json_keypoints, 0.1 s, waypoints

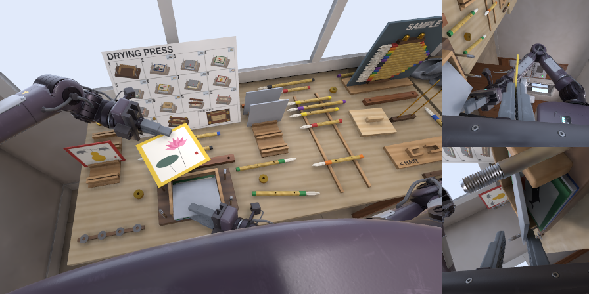R 279 26 862, 57 78 -24, -39 0 -92, 29. L 449 58 1012, -46 -88 -15, -8 -12 99, 2. Base. Head -12 59. Camera 121 -13 1456, 50 -10 -86, -20 -98 0
{"right": {"points": [210.5, -67.7, 890.4, 288.9, 26.1, 883.9, 270.0, 26.2, 839.1]}, "left": {"points": [504.7, 163.5, 1029.4, 448.5, 57.1, 1022.4, 450.3, 59.8, 1001.1]}, "base": [0.0, 0.0, 0.000], "head": [-0.202, 1.030]}

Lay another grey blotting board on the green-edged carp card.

{"right": {"points": [211.6, -67.9, 891.2, 300.0, 26.5, 908.4, 259.3, 26.2, 814.5]}, "left": {"points": [505.0, 164.0, 1029.9, 449.0, 57.7, 1021.9, 450.6, 60.2, 1002.1]}, "base": [0.0, 0.4, 0.000], "head": [-0.199, 1.027]}
